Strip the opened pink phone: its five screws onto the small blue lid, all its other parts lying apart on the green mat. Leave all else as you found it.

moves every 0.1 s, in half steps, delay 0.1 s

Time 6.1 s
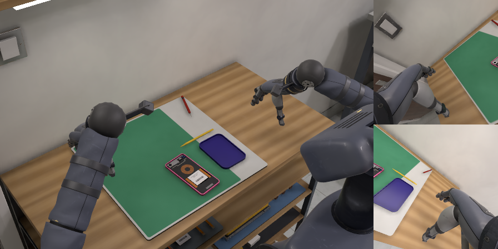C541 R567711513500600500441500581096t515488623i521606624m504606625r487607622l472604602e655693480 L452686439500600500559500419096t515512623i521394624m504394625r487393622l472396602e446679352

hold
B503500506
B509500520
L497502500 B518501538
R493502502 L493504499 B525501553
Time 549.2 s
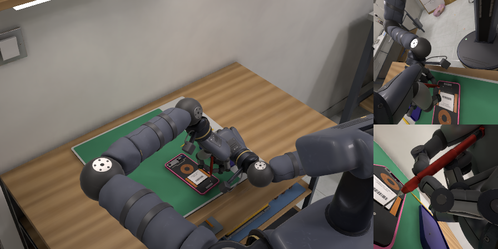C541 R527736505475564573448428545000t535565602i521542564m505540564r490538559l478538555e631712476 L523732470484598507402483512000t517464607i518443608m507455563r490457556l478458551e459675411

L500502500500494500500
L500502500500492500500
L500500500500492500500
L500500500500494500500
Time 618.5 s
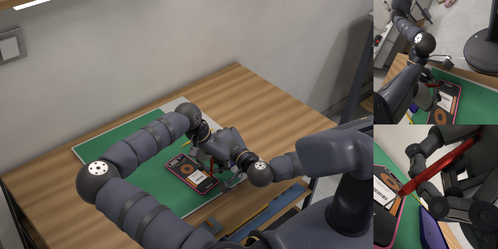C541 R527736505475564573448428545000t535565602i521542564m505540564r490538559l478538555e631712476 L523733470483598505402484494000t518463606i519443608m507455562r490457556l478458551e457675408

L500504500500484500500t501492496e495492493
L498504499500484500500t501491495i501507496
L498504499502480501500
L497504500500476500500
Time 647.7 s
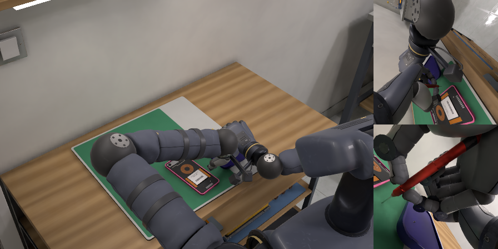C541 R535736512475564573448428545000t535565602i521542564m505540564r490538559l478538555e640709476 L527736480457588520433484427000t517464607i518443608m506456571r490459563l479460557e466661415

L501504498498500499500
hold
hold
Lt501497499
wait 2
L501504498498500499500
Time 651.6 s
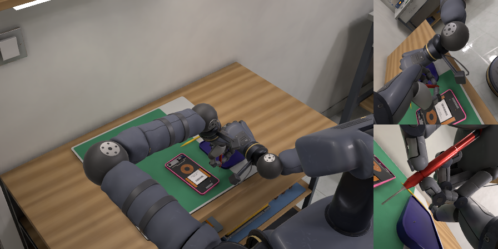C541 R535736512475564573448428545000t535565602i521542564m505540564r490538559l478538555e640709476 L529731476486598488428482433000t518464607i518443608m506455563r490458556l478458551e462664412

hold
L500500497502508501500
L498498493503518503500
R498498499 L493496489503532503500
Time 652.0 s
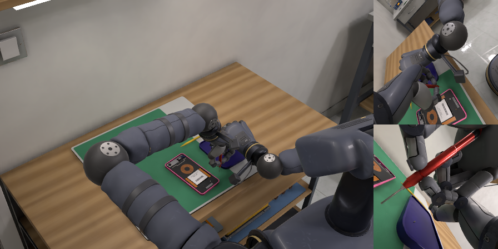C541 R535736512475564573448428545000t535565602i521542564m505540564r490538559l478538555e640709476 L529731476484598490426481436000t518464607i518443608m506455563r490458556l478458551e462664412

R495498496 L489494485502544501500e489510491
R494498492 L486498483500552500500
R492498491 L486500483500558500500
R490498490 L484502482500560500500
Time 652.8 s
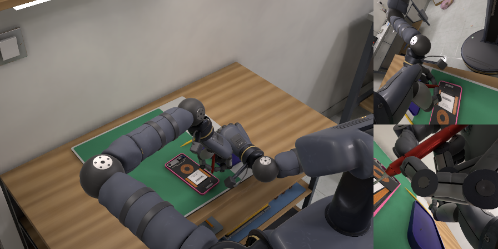C541 R531735508475564573448428545000t535565602i521542564m505540564r490538559l478538555e636710476 L524731470482598505402482503000t518464607i518443608m506455563r490458556l478458551e459673411

R487502487 L495502496499514502500
R489502488 L498504499
R490502490 L500504500
R494502492 L500504500500498500500
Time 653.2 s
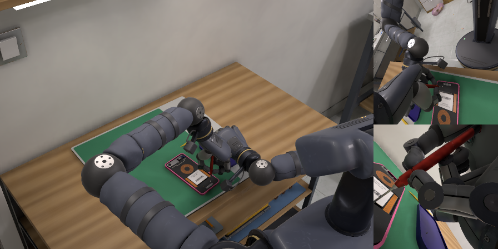C541 R528736506475564573448428545000t535565602i521542564m505540564r490538559l478538555e633712476 L523732469482598506403481513000t518464607i518443608m506455563r490458556l478458551e460673412

R495502496 L500502500500496500500
L500500500500494500500
L500500500500492500500
L500500500500494500500
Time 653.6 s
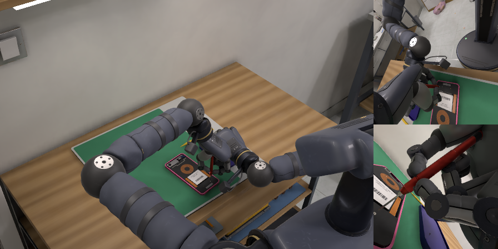C541 R527736505475564573448428545000t535565602i521542564m505540564r490538559l478538555e631712476 L523733469482598505402481509000t518464607i518443608m506455563r490458556l478458551e460674411

L501500498500494500500
hold
L500500500500498500500
L500500500500498500500
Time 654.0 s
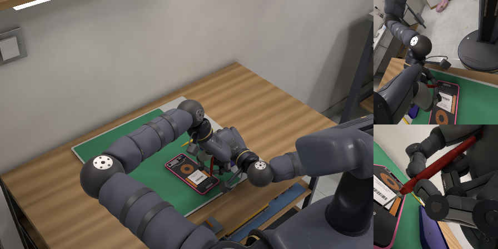C541 R527736505475564573448428545000t535565602i521542564m505540564r490538559l478538555e631712476 L523733469481598504402481506000t518464607i518443608m506455563r490458556l478458551e459673411

Lt500492495r500499500
hold
hold
hold
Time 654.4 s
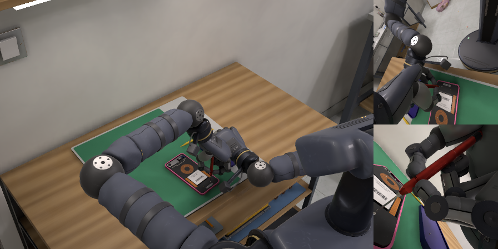C541 R527736505475564573448428545000t535565602i521542564m505540564r490538559l478538555e631712476 L523733469481598504402481505000t518464607i518443608m506455563r490457556l478458551e459673411

L501500498500498500500
L501502498500496500500
L501502498500496500500
L500502500500494500500
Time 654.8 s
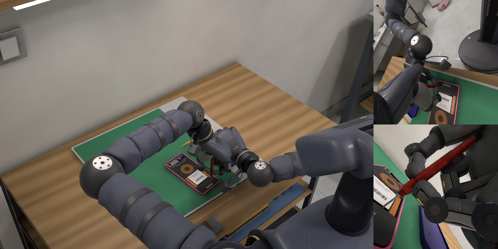C541 R527736505475564573448428545000t535565602i521542564m505540564r490538559l478538555e631712476 L523733469481598504402481503000t518464607i518443608m506455563r490457556l478458551e459673411

L500502500500492500500
L500502500500492500500
L500502500500490500500
L499502502500490500500
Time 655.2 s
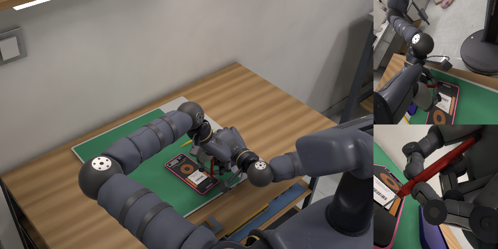C541 R527736505475564573448428545000t535565602i521542564m505540564r490538559l478538555e631712476 L523733469481598503402481498000t518464607i518443608m506455563r490457556l478458551e459673410

L497504500500488500500
L497504500500486500500
L497504500502484501500
L497504500502482501500
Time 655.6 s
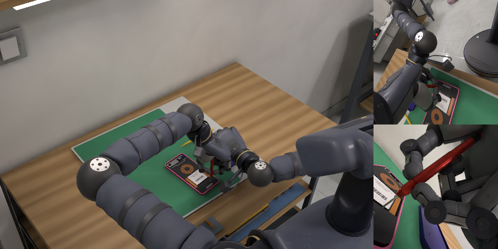C541 R527736505475564573448428545000t535565602i521542564m505540564r490538559l478538555e631712476 L523733469481598501402481488000t518464607i518443608m506455563r490457556l478458551e458673409

L499504502500480500500e497490495
L497504500500478500500
L497504500500476500500
L497504500500474500500
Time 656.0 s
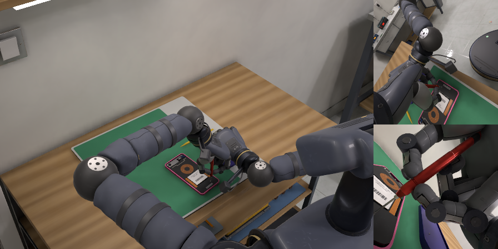C541 R527736505475564573448428545000t535565602i521542564m505540564r490538559l478538555e631712476 L523733469481598498406481473000t518464607i518443608m506455563r490457556l478458551e457671407

L497504500500474500500
L497504500500476500500
L497504500500482500500
L499504502500488500500e501488498
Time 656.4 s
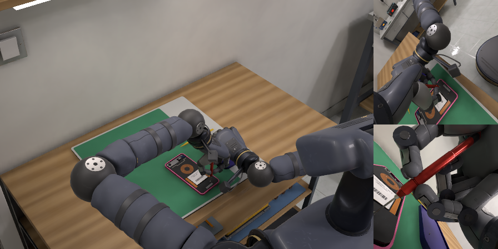C541 R527736505475564573448428545000t535565602i521542564m505540564r490538559l478538555e631712476 L523733469482598495412482456000t518464607i519443608m506455563r490457556l478458551e456669406

hold
R500500500
hold
hold
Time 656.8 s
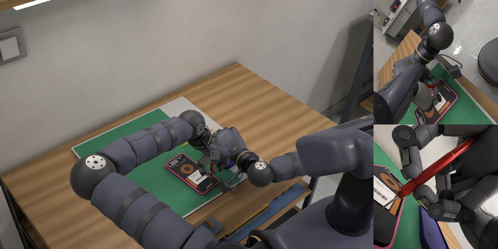C541 R527736505475564573448428545000t535565602i521542564m505540564r490538559l478538555e631712476 L523733469482598494414482453000t518464606i519443608m506455563r490457556l478458551e456668406

hold
hold
hold
L497500500
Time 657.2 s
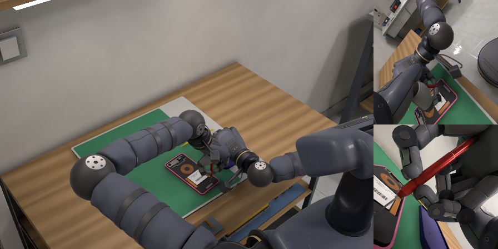C541 R527736505475564573448428545000t535565602i521542564m505540564r490538559l478538555e631712476 L523733469482598494414482453000t518464606i519443608m506455563r490457556l478458551e456668406

L497498500
L500496500
L500494500
L500492500
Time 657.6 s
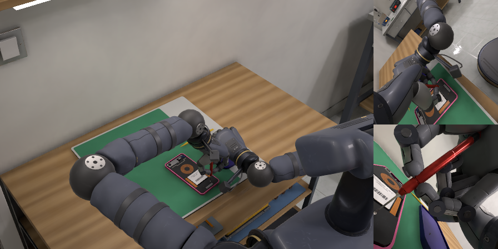C541 R527736505475564573448428545000t535565602i521542564m505540564r490538559l478538555e631712476 L522733469482598494414482453000t518464606i518443608m506455563r490457556l478458551e456668405

L500492500
hold
hold
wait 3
L501502498500510500500
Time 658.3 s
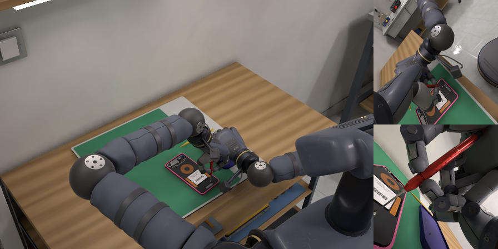C541 R527736505475564573448428545000t535565602i521542564m505540564r490538559l478538555e631712476 L522732469482598494414482453000t518464606i518443608m506455563r490457556l478458551e456667405

L503504500500524500500
L503500500500542500500
L501498498500554500500
L501498498500556500500
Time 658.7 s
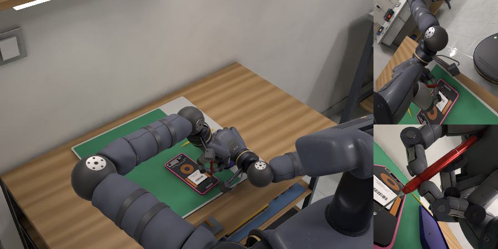C541 R527736505475564573448428545000t535565602i521542564m505540564r490538559l478538555e631712476 L523732469481598498407482469000t518464606i518443608m506455563r490457556l478458551e457670407

L501498498500552500500e515512520
L501500498500540500500
L500502500500528500500
L501504498500516500500
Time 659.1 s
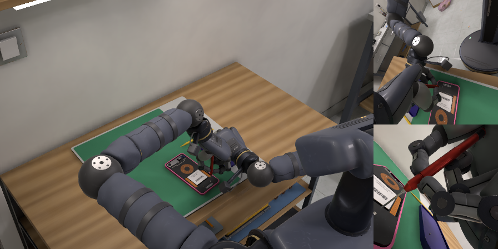C541 R527736505475564573448428545000t535565602i521542564m505540564r490538559l478538555e631712476 L523732469482598505402482506000t518464606i518443608m506455563r490457556l478458551e459673410

hold
L500502500500498500500
L500502500500496500500
L500502500500494500500
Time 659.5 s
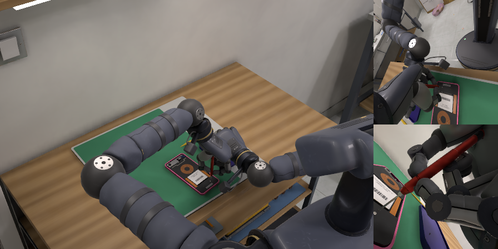C541 R527736505475564573448428545000t535565602i521542564m505540564r490538559l478538555e631712476 L523733469482598506402482512000t518464606i518443608m506455563r490457556l478458551e460674411

L500500500500492500500
L500500500500494500500
L500500500500494500500
hold
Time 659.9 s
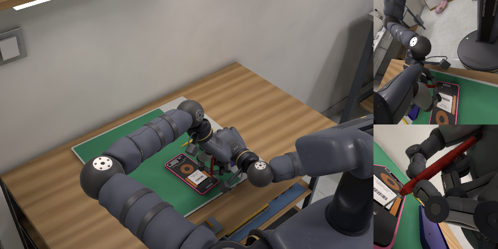C541 R527736505475564573448428545000t535565602i521542564m505540564r490538559l478538555e631712476 L523733469482598505402482508000t518464606i518443608m506455563r490457556l478458551e459674411

L500500500502496501500
hold
L498498499500500500500
hold
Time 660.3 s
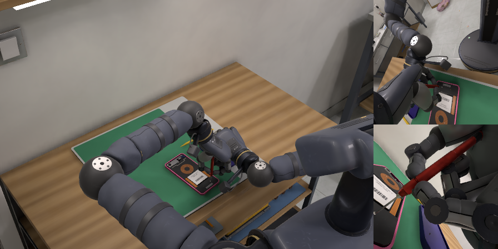C541 R527736505475564573448428545000t535565602i521542564m505540564r490538559l478538555e631712476 L523733469482598505402481505000t518464606i518443608m506455563r490457556l478458551e459674410

L500500500
hold
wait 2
L500500500500498500500
L502502501500496500500
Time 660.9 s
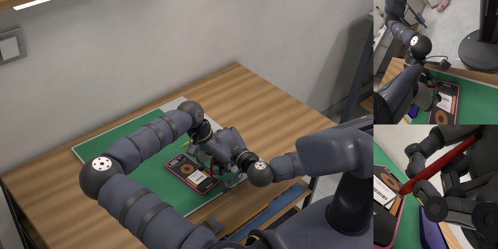C541 R527736505475564573448428545000t535565602i521542564m505540564r490538559l478538555e631712476 L523733469482598505402482505000t518464606i518443608m506455563r490457556l478458551e459674410

L502502501500496500500
L500502500500494500500
L500502500500492500500
L499502502500492500500
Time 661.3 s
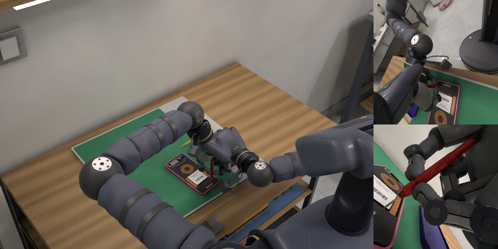C541 R527736505475564573448428545000t535565602i521542564m505540564r490538559l478538555e631712476 L523733469482598504402482502000t518464606i518443608m506455563r490457556l478458551e459674410

L497502500500490500500e497490495
L498502499500490500500
L500500500500488500500
L499502502500486500500
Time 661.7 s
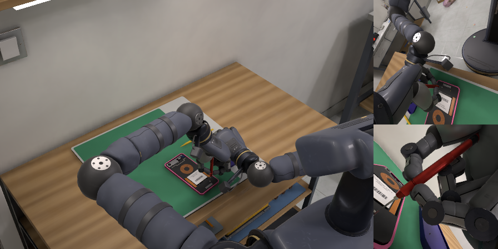C541 R527736505475564573448428545000t535565602i521542564m505540564r490538559l478538555e631713476 L523734469482598503402482495000t518464606i518443608m506455563r490457556l478458551e458673409

L497502500500484500500
L498500499500482500500
L500500500500480500500
L499500502500478500500
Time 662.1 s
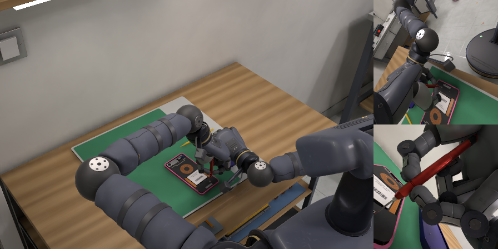C541 R527736505475564573448428545000t535565602i521542564m505540564r490538559l478538555e631713476 L523734469481598500404482481000t518464606i518443608m506455563r490457556l478458551e457672408

L499500502500476500500
L500500500500476500500
L498500499500476500500
L498500499500476500500e496482492
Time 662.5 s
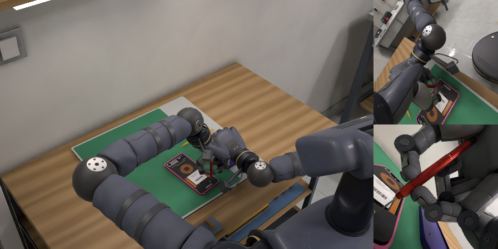C541 R527736505475564573448428545000t535565602i521542564m505540564r490538559l478538555e631713476 L523734469482598497408482466000t518464606i518443608m506455563r490457556l478458551e456671407

L500500500500482500500
L500500500502488501500
hold
hold
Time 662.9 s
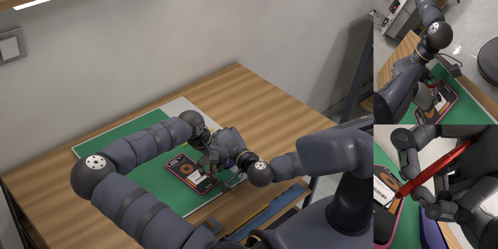C541 R527736505475564573448428545000t535565602i521542564m505540564r490538559l478538555e631712476 L522734469482598495413482453000t518464606i518443608m506455563r490457556l478458551e456668406

hold
L500498500
L500494500
L500492500
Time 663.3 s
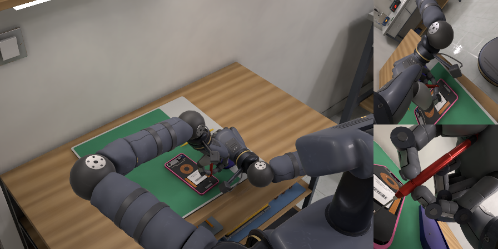C541 R527736505475564573448428545000t535565602i521542564m505540564r490538559l478538555e631712476 L522734469482598495414482453000t518464606i518443608m506455563r490457556l478458551e456668406

L500494500
L500494500
L500494500
hold
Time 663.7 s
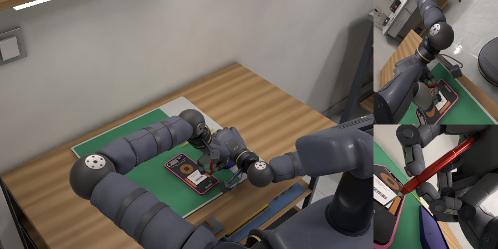C541 R527736505475564573448428545000t535565602i521542564m505540564r490538559l478538555e631712476 L522733469482598495414482453000t518464606i518443608m506455563r490457556l478458551e456667405

L501498498
hold
hold
hold
L500500497500514500500
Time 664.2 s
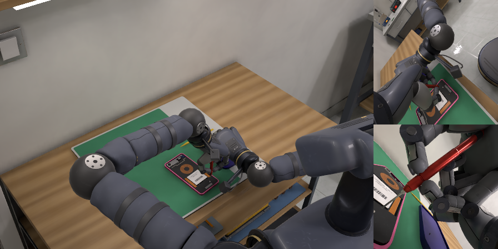C541 R527736505475564573448428545000t535565602i521542564m505540564r490538559l478538555e631712476 L522732469482598495414482453000t518464606i518443608m506455563r490457556l478458551e456667405

L500500497502530501500
L500502497502546501500
L500502497500556500500
L501502498500556500500
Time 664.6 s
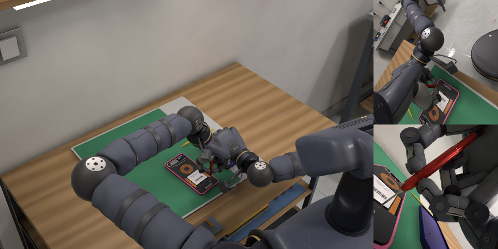C541 R527736505475564573448428545000t535565602i521542564m505540564r490538559l478538555e631712476 L522732469481598501405481477000t518464606i518443608m506455563r490457556l478458551e456670406

L501500498500550500500e515510520
L501500498500538500500
L500500500500524500500
hold
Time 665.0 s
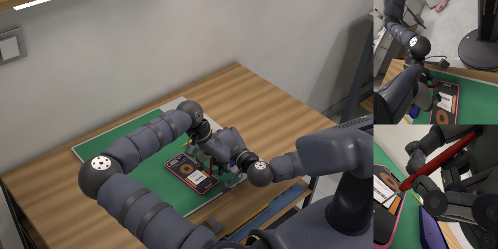C541 R527736505475564573448428545000t535565602i521542564m505540564r490538559l478538555e631712476 L523732469482598507402481509000t518464606i518443608m506455563r490457556l478458551e459673410

L500502500
L500502500500496500500
L501502498500494500500
L500500500500492500500
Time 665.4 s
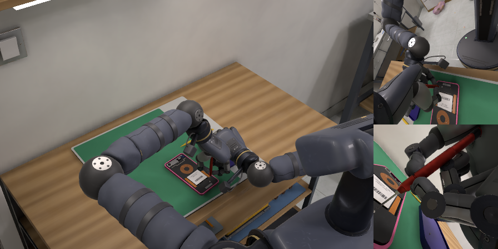C541 R527736505475564573448428545000t535565602i521542564m505540564r490538559l478538555e631712476 L523733469482598507402482510000t518464606i518443608m506455563r490457556l478458551e459674410

L500500500500492500500
L500500500500490500500
L500500500500492500500
L500500500500492500500
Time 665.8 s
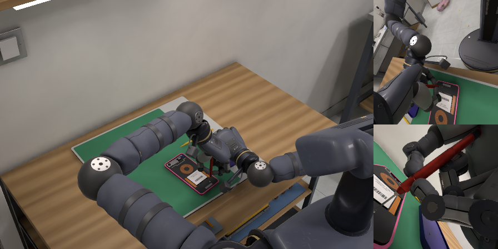C541 R527736505475564573448428545000t535565602i521542564m505540564r490538559l478538555e631712476 L523733469482598506402482504000t518464606i518443608m506455563r490457556l478458551e458673410

L500500500500492500500
L500502500500490500500
L498502499500490500500
L498502499500492500500
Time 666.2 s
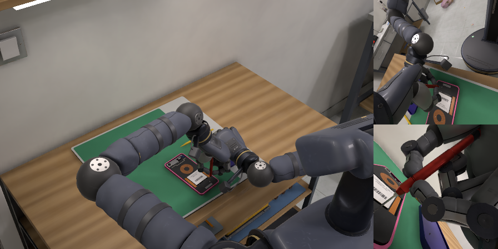C541 R527736505475564573448428545000t535565602i521542564m505540564r490538559l478538555e631712476 L523733469481598504402482497000t518464606i518443608m506455563r490457556l478458551e458673409

L500502500500492500500
L500504500500490500500
L500504500500488500500
L500504500500486500500e498490496
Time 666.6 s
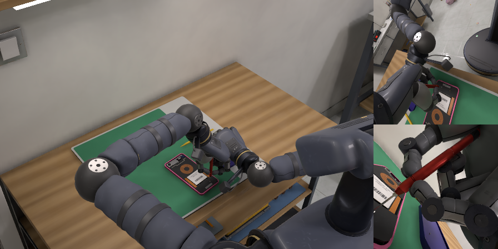C541 R527736505475564573448428545000t535565602i521542564m505540564r490538559l478538555e631712476 L522733469481598503402482490000t518464606i519443608m506455563r490457556l478458551e457673408

L499504502500484500500
L499504502500480500500
L497504500500476500500
L497504500500476500500
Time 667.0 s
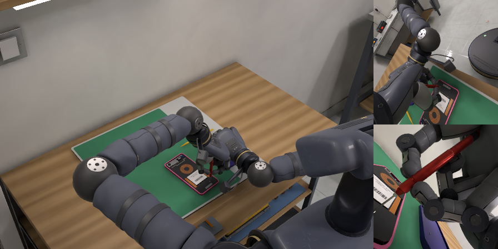C541 R527736505475564573448428545000t535565602i521542564m505540564r490538559l478538555e631713476 L522733469481598501404482477000t518464606i519443608m506455563r490457556l478458551e457671407

L499504502499476502500
L499504502499476502500
L500504500500476500500
L498504499502480501500
